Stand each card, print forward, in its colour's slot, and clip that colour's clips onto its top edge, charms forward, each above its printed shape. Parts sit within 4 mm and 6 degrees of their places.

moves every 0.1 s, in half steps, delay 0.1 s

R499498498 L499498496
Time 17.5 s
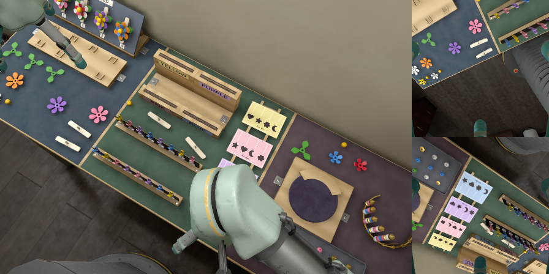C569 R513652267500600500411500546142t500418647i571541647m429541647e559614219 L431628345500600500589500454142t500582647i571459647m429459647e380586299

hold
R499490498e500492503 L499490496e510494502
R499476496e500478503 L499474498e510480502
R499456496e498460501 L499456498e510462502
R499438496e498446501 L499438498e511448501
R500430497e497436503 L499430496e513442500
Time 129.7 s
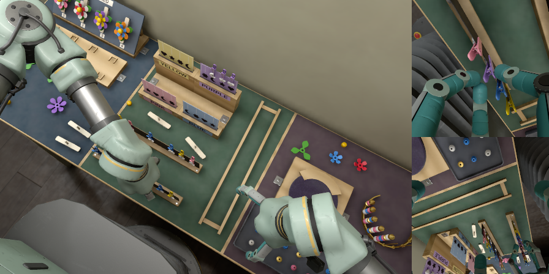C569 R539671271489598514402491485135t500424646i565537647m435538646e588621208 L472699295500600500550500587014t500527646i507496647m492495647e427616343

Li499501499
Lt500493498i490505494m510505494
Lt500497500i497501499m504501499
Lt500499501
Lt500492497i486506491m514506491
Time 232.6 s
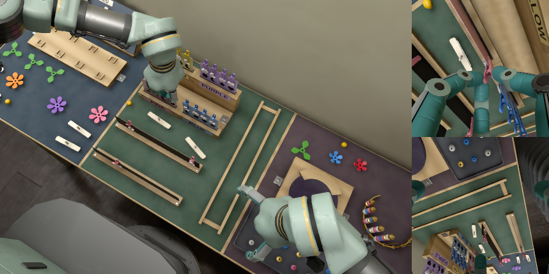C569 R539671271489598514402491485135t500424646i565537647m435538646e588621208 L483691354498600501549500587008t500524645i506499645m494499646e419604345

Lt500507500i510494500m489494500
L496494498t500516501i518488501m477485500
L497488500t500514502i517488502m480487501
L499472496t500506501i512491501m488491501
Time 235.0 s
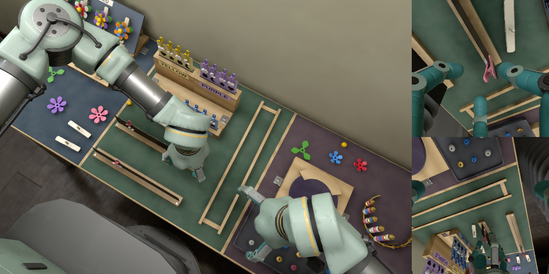C569 R539671271489598514402491485135t500424646i565537647m435538646e588621208 L499699309500600500549500587047t500532646i527484647m472484646e442610338

hold
Lt500495500i496502500m504502500
Lt500495500i496503500m504502500
Lt500495500i496503500
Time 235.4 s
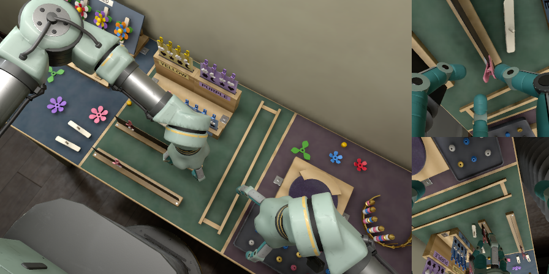C569 R539671271489598514402491485135t500424646i565537647m435538646e588621208 L499699310500600500549500587038t500527646i523486647m476486646e442610338

Lt500500501i496503500m503502500
Lt500501500i496502500m503502501
L496498498i496502500m503502500
Li496502500m504502500
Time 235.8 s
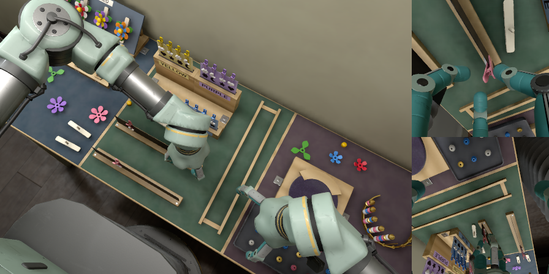C569 R539671271489598514402491485135t500424646i565537647m435538646e588621208 L499699310500600500549500587032t500526647i519489647m479488647e442610338

Li496502500m505502500
Li496502500m504502500
Li496502500m504502500
Li496503500m504503500
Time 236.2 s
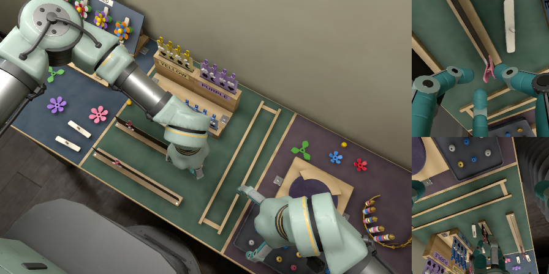C569 R539671271489598514402491485135t500424646i565537647m435538646e588621208 L499699310500600500549500587025t500527647i514492647m484490647e442610338

Li495503500m504503500
Li495503500m504503500
Li495503500m505503500
Li495503500m505502500
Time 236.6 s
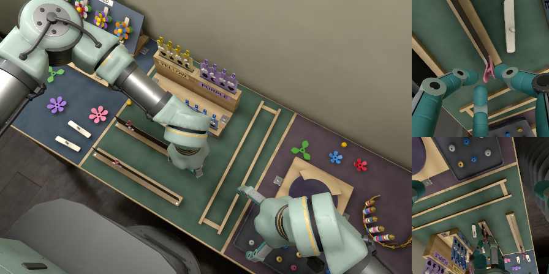C569 R539671271489598514402491485135t500424646i565537647m435538646e588621208 L499699310500600500549500587018t500527647i509495647m488493647e442610338

Li495503500m505503500
Lm505503500
Lm505503500
Lt500492497i491505494m509504494
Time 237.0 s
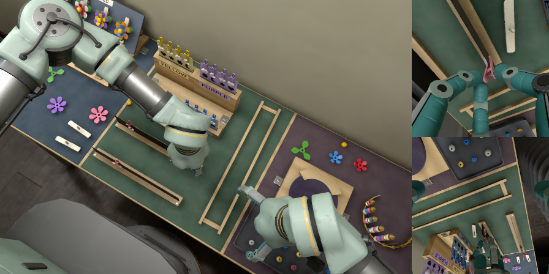C569 R539671271489598514402491485135t500424646i565537647m435538646e588621208 L499699310500600500549500587012t500527647i506498648m492496648e442610338

Lt500483493i479511484m519510485
Lt500474488i470516473m528515474
Lt500473486i468516470m530515472
Li468516470m530515473
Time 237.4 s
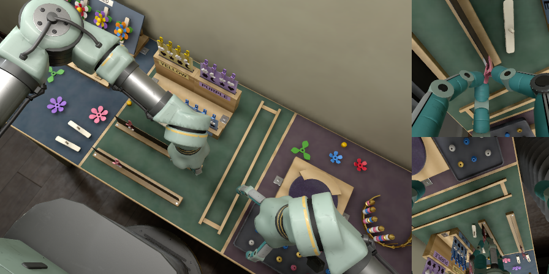C569 R539671271489598514402491485135t500424646i565537647m435538646e588621208 L499699310500600500549500587005t500522646i505500646m495499645e442610338

hold
hold
hold
L496478498
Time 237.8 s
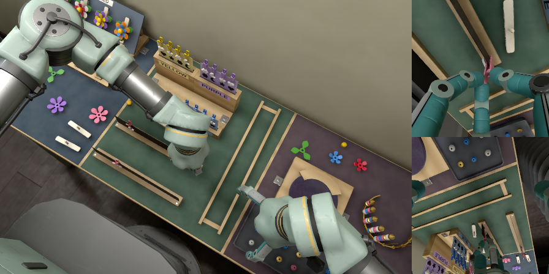C569 R539671271489598514402491485135t500424646i565537647m435538646e588621208 L499699310500600500549500587004t500521645i504500646m495499645e442610338

L496456498
L496424501
L492406506
L474408531
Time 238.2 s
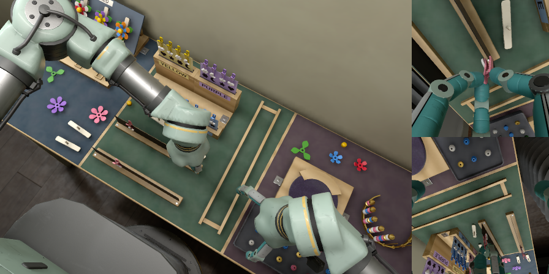C569 R539671271489598514402491485135t500424646i565537647m435538646e588621208 L499692310500600500549500587004t500521645i504500646m495499645e441607338

L454426558
L433452585
L424472600
L419484607500498500500
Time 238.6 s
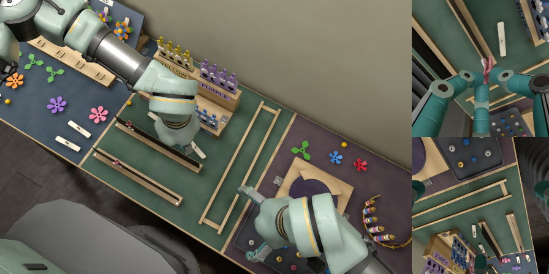C569 R539671271489598514402491485135t500424646i565537647m435538646e588621208 L492680319500600500549500587004t500521645i504500646m495499645e432597341

L419490607
L422490607501498502500
L428490608
L453494607
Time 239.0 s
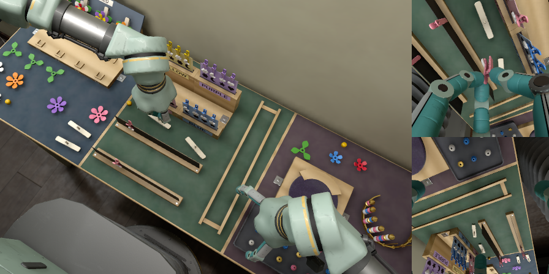C569 R538671271489598514402491485135t500424646i565537647m435538646e588621208 L479679337500600500549500587004t500520645i504500646m495499645e415596344

L480498606
L506500590
L520502569
L519500539
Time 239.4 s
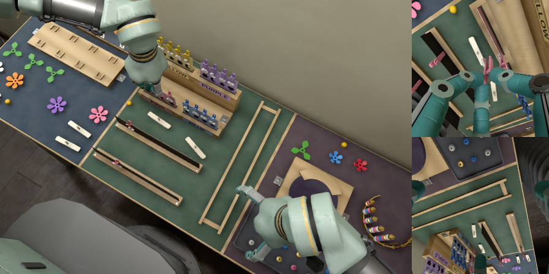C569 R538671271489598514402491485135t500424646i565537647m435538646e588621208 L476679354500600500548500587004t500520645i504500646m495499645e409596345

L509500518
hold
hold
hold
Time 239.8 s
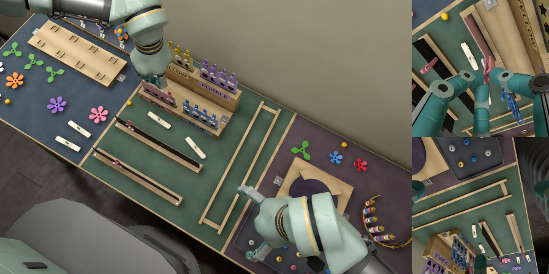C569 R539671271489598514402491485135t500424646i565537647m435538646e588621208 L478679357499600500549500587004t500520645i504500646m495499645e412597345

hold
L497502497501498502500
L497506493
L495518491
L495528494
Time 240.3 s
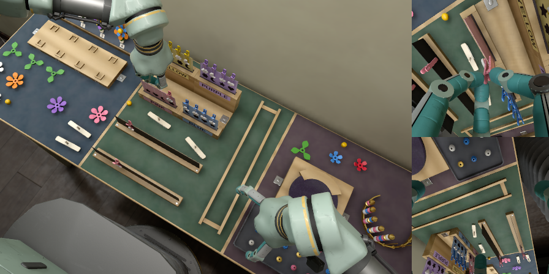C569 R539671271489598514402491485135t500424646i565537647m435538646e588621208 L477680357499600501548500588004t500520645i504500646m495499645e412597345

L496538498
L496542498
L499538498
L499532498
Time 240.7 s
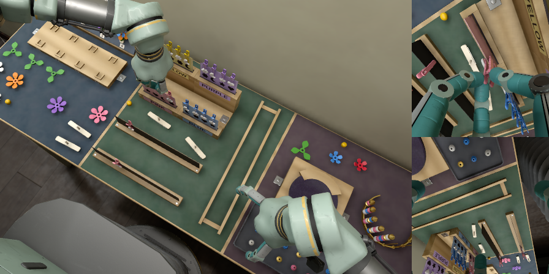C569 R538671271489598514402491485135t500424646i565537647m435538646e588621208 L477685357498600501548500588004t500520645i504500646m495499645e413601345

L499522498
L496514498
L496506498
L496502498
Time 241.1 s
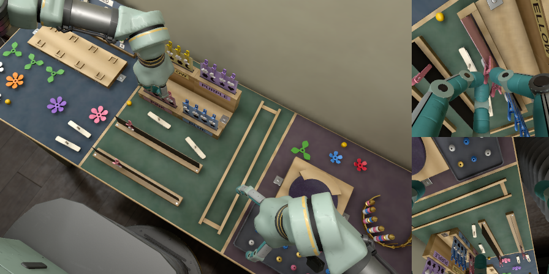C569 R539671271489598514402491485135t500424646i565537647m435538646e588621208 L477690357499600501548500588004t500520645i504500646m495499645e413604346

hold
hold
L499498498
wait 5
L500498500t500488495i482509488m517508489
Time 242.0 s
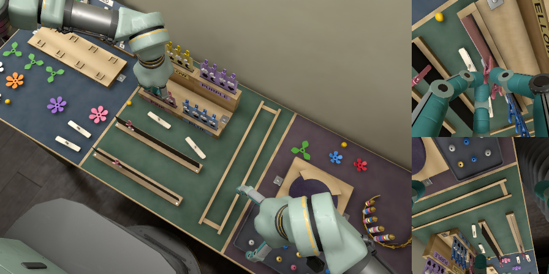C569 R539671271489598514402491485135t500424646i565537647m435538646e588621208 L477691357499600501548500588004t500520645i504500646m495499645e413604346

L501498502t500499500i499500500m501500500
Lt500501500i501500500m499500500
L499498498t500502499i502500499m498500499
Lt500502499i502499499m498500499
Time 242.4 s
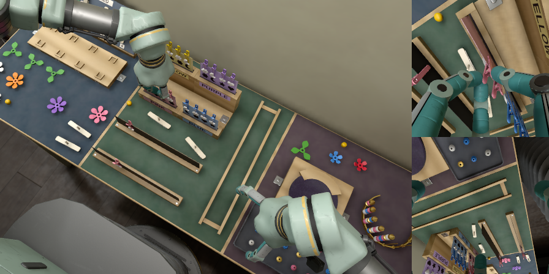C569 R539671271489598514402491485135t500424646i565537647m435538646e588621208 L478691357499600501548500588008t500523646i506498647m493497646e414604346

Lt500507500i510494499m490494500
L496494498t500517501i524485499m481488501
L496488498t500514501i521487500e509488498
L494468492t500506501i513491501m488492501e500474497
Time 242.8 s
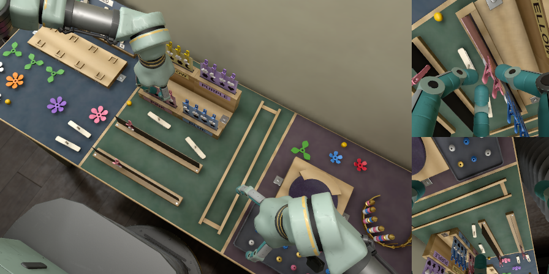C569 R539671271489598514402491485135t500424646i565537647m435538646e588621208 L478691357499600501548500588027t500531646i515493646m485493646e414604346

L488454479t500498500e490466498
L469458446t500494500m498498500
L447478409t500494500
L431498383499502498500
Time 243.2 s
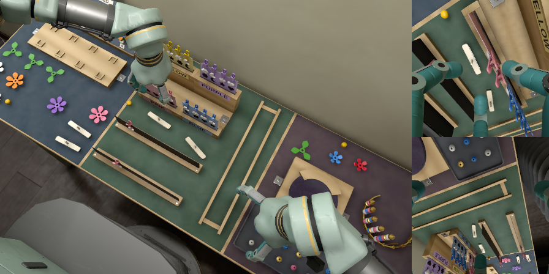C569 R539671271489598514402491485135t500424646i565537647m435538646e588621208 L476685354499600501548500588050t500536646i528484647m473485647e412599345

L425506373
L425508370
L425508370
L425508370497502500500
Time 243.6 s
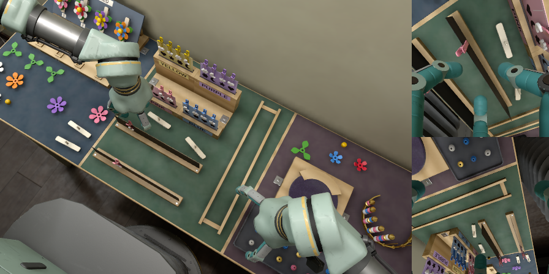C569 R538671271489598514402491485135t500424646i565537647m435538646e588621208 L465686335500600501548499587047t500532646i528484647m473485647e402598346

L426512374
L436532390e498530504
L449554412
L469566446
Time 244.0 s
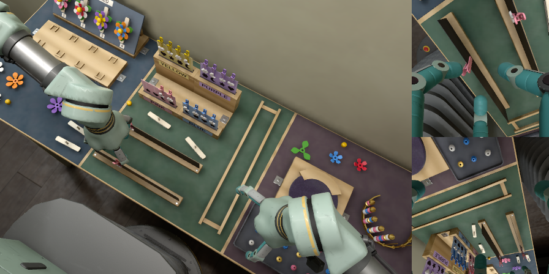C569 R539671271489598514402491485135t500424646i565537647m435538646e588621208 L455687316500600501549500587047t500532646i528484647m473485647e398601346

L486560473
L495540491
hold
hold
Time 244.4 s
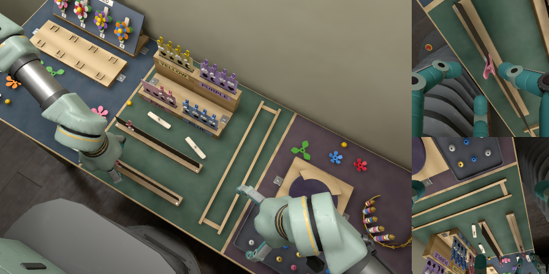C569 R539671271489598514402491485135t500424646i565537647m435538646e588621208 L450698307499600500549500587047t500532646i528484647m473485647e401609346

hold
hold
hold
L497498500500502497500t500495500i495503500m504502500
hold
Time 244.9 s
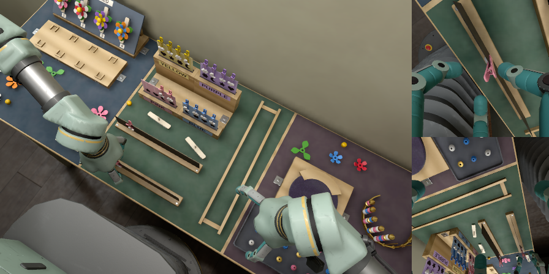C569 R538671271489598514402491485135t500424646i565537647m435538646e588621208 L450699307500600500549500587047t500532646i528484647m473485647e401610346

L497498500t500495500i495503500m504502500
Lt500495500i495503500m504502500
Lt500495500i495503500m504502500
Lt500501500i495503500m504502500
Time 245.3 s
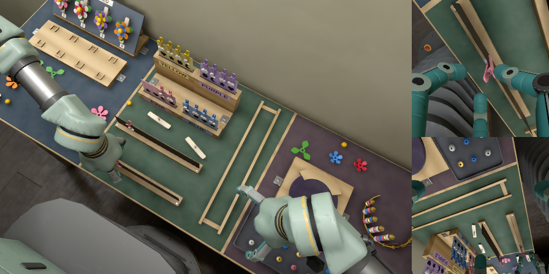C569 R538671271489598514402491485135t500424646i565537647m435538646e588621208 L450699307501600500550500587036t500526647i522487647m477487647e400610346

Lt500501500i495503500m504502500
Li495503500m504503500
Li495503500m504503500
Li495503500m504503500
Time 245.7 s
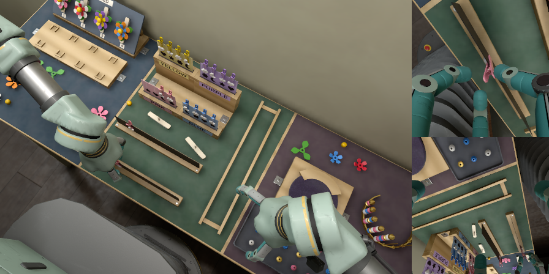C569 R539671271489598514402491485135t500424646i565537647m435538646e588621208 L450699307501600500550500587029t500527647i517490647m481489647e400610346

Li495503500m505502500
Li495503500m505502500
Li495503500m505502500
Li494503500m505503500
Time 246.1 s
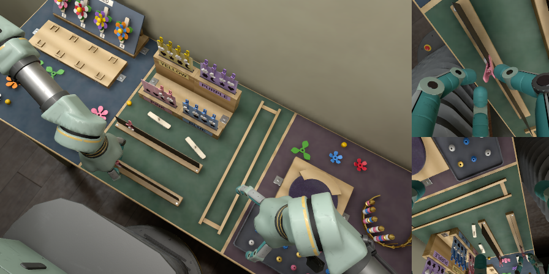C569 R538671271489598514402491485135t500424646i565537647m435538646e588621208 L450699307501600500550500587021t500527647i512493647m486492647e400610346

Li494503500m505503500
Lm505503500
Li497502499m505503500
Lt500496499i495503497m504502498
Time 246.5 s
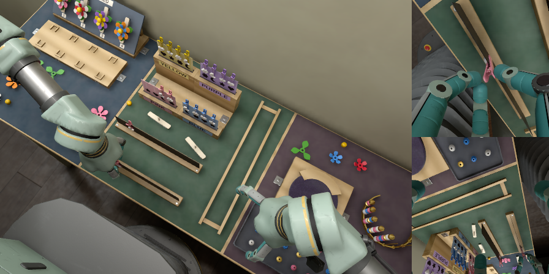C569 R538671271489598514402491485135t500424646i565537647m435538646e588621208 L450699307501600500550500587012t500527647i506497648m492495647e400610346

Lt500488495i485508489m514508490
Lt500478490i474514479m524513480
Lt500473485i467517469m531516471
hold
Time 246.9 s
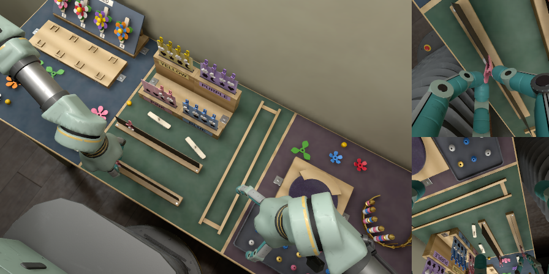C569 R539671271489598514402491485135t500424646i565537647m435538646e588621208 L450699308501600500550500587006t500523646i504499646m494499645e400610346

Lt500478489i468516471m530514474
hold
hold
L499480498t500480489
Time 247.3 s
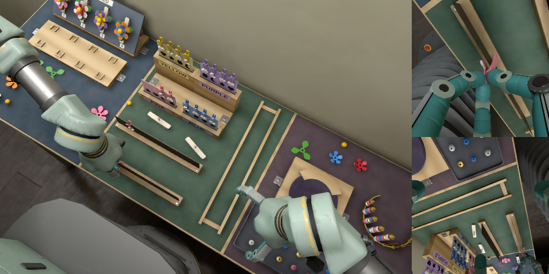C569 R538671271489598514402491485135t500424646i565537647m435538646e588621208 L450699307501600500550500587002t500518644i504501645m494500645e400610346

L499458498
L497426500
L501408507
L509410534
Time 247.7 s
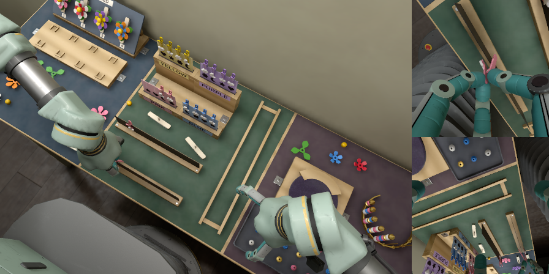C569 R538671271489598514402491485135t500424646i565537647m435538646e588621208 L450694307501600500550500587002t500518644i504501645m494500645e399606346

L523426566501500502500e478434489
L534452596e482450491
L542470612500498503500
L544484621
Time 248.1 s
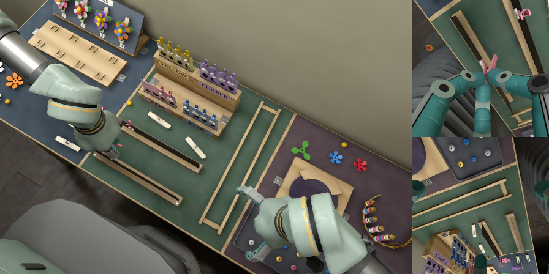C569 R538671271489598514402491485135t500424646i565537647m435538646e588621208 L452682314500600500550499587002t500518644i504501645m494500645e395595345

L544488624501498502500
L543490622
L543490620503500500500
L547494612
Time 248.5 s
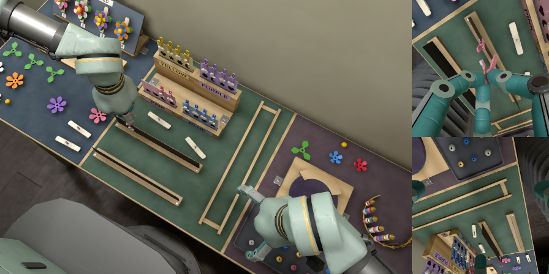C569 R538671271489598514402491485135t500424646i565537647m435538646e588621208 L460679336499600500549500587002t500518644i504501645m494500645e396593344

L548498603
L544500586
L536500566
L521500539
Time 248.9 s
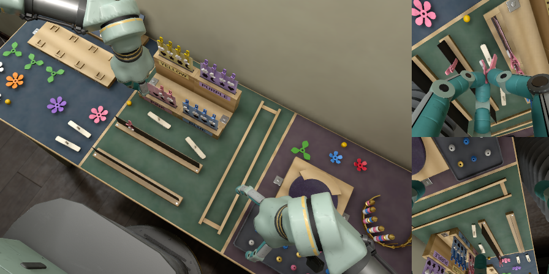C569 R538671271489598514402491485135t500424646i565537647m435538646e588621208 L468679354499600500549500587002t500518644i504501645m494500645e403595345

hold
hold
hold
hold
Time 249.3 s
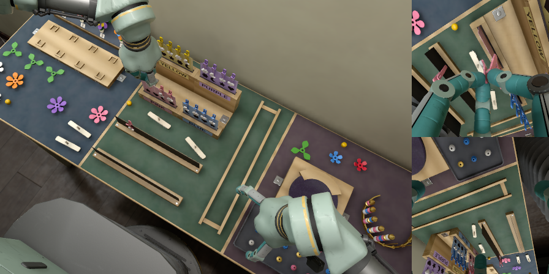C569 R539671271489598514402491485135t500424646i565537647m435538646e588621208 L471679359499600501549500587002t500518644i504501645m494500645e406596345

hold
L501502502501500502500
L502508506503500503500
L502520506
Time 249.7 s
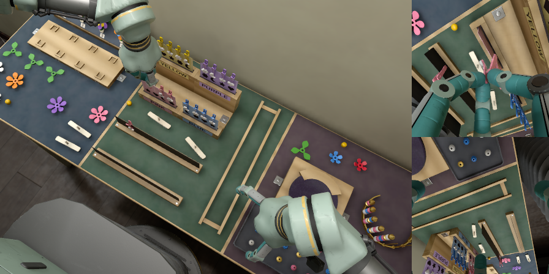C569 R538671271489598514402491485135t500424646i565537647m435538646e588621208 L471679360499600501549500587002t500518644i504501645m494500645e406596345

L500530503
L498538501
L499542498
L499538498
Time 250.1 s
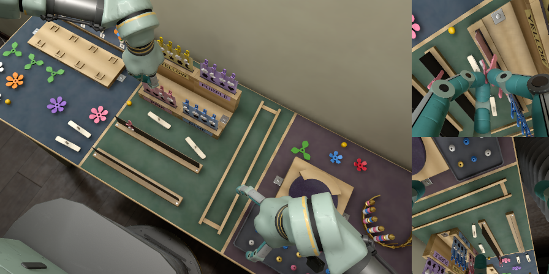C569 R539671271489598514402491485135t500424646i565537647m435538646e588621208 L472684361497600502549500587002t500518644i504501645m494500645e408598345

L499532498
L500522500
L499514498
L497508500
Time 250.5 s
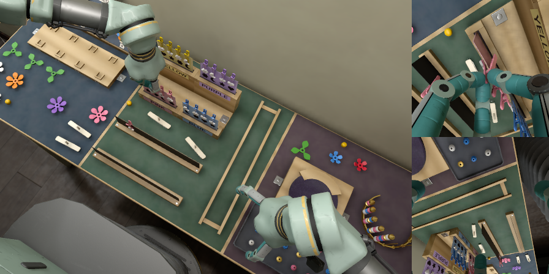C569 R538671271489598514402491485135t500424646i565537647m435538646e588621208 L472690361497600502549500587002t500518644i504501645m494500645e409602346

hold
L497498500
hold
hold
Lt500489495i482508488m517508489
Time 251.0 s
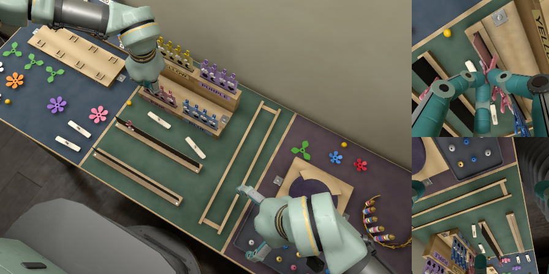C569 R538671271489598514402491485135t500424646i565537647m435538646e588621208 L472691361497600502549500587002t500518644i504501645m494500645e410603346

Lt500501500i499500500m501500500
Lt500502500i501499500m499499500
Lt500500499i502500499m498500499
Lt500500499i502501499m498500499
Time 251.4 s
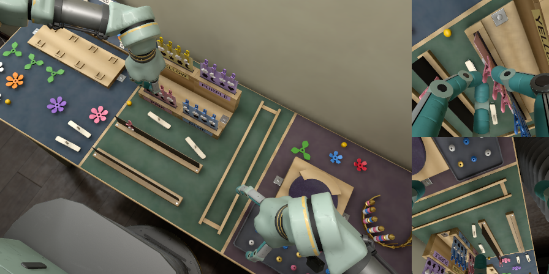C569 R538671271489598514402491485135t500424646i565537647m435538646e588621208 L472691361497600502549500587009t500523646i506498647m492498646e410603346

Lt500506500i510495499m490494500
Lt500517501i525486499m481487501
Lt500518501i525485499
Lt500509501i515490501
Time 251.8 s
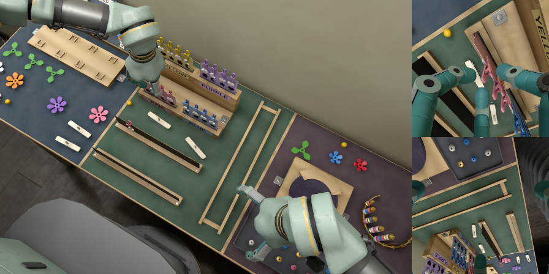C569 R538671271489598514402491485135t500424646i565537647m435538646e588621208 L472691361498600502549500587025t500530646i514494646m484493646e410603346

Lt500499500i504496501m495496500
L497498497t500494500
Lt500493500
L496498495t500495500m500499500
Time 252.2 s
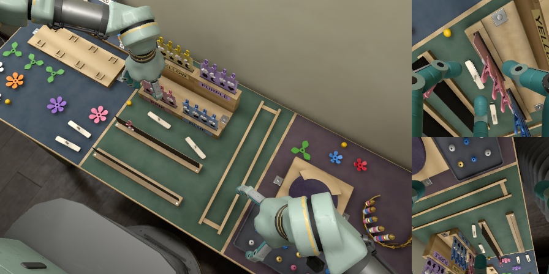C569 R538671271489598514402491485135t500424646i565537647m435538646e588621208 L472691361498600502549500587051t500537646i529484647m473485646e410603346

Li499500500
L497496497
L499492498
L497480497
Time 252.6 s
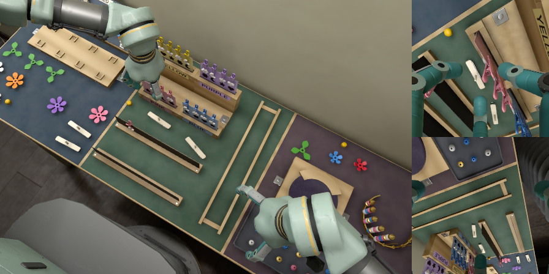C569 R538671271489598514402491485135t500424646i565537647m435538646e588621208 L471691360498600502549500587047t500532646i528484647m473484646e409603346

L492460491
L478456466e479464496
L457472432499500498500
L437496400497500497500
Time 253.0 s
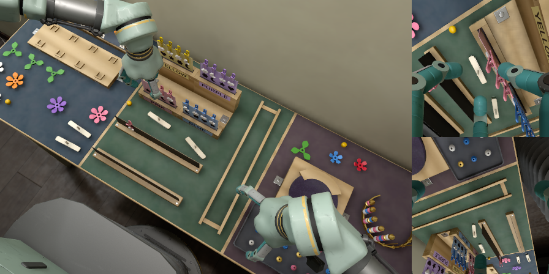C569 R539671271489598514402491485135t500424646i565537647m435538646e588621208 L470685358498600502549499587047t500532646i527484647m473484646e408600346

L427510381
L431528389497500497500
L444550409497502497500
L461566439
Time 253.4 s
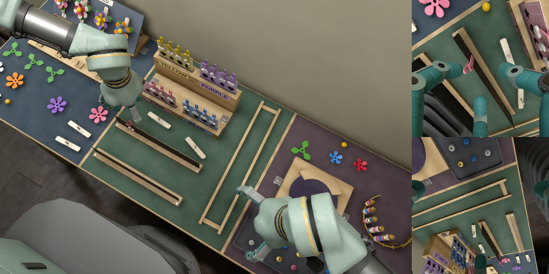C569 R538671271489598514402491485135t500424646i565537647m435538646e588621208 L460688340499600501549499587047t500532646i527484647m473484646e397598345

L479568465
L491552486
hold
L499510498
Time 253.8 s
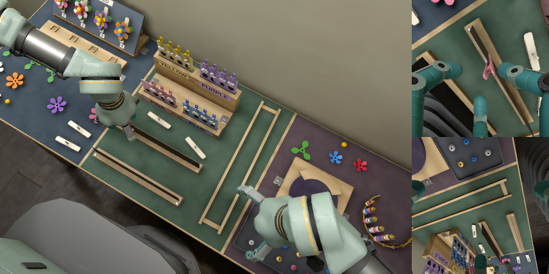C569 R539671271489598514402491485135t500424646i565537647m435538646e588621208 L456698334500600500550500587047t500532646i527484647m473484646e395605346

hold
hold
hold
Lt500496500i497502500m503502500
L497498500i496503500m504502500
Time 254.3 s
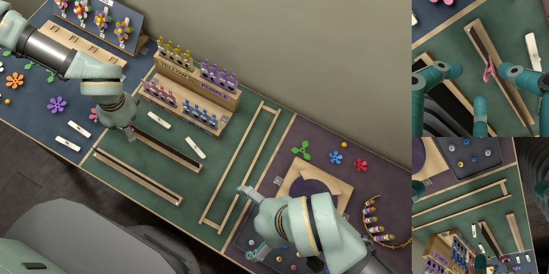C569 R538671271489598514402491485135t500424646i565537647m435538646e588621208 L456699334500600500550500587047t500532646i527484647m473484646e395606346

Lt500495500i496503500
Lt500496500i496503500m504502500
Lt500496500i496502500m504502500
Lt500495500i496502500
